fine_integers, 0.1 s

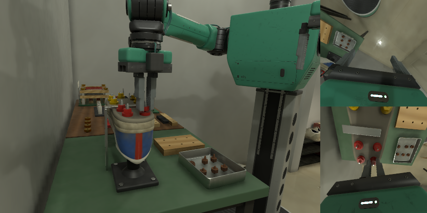R 717 -40 193, 1 1 -100, -99 15 -1, 15. L 474 253 295, -1 0 -100, 0 100 0, 110. Camera 1001 299 286, -68 -70 -21, -72 69 4
71699,-4040,19260,-20453,23727,16,1515,47388,25260,29518,1,-31348,-9,11000

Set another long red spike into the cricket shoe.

71699,-4001,19457,-20477,23703,-3,2515,47345,25270,29519,0,-31353,-21,11000
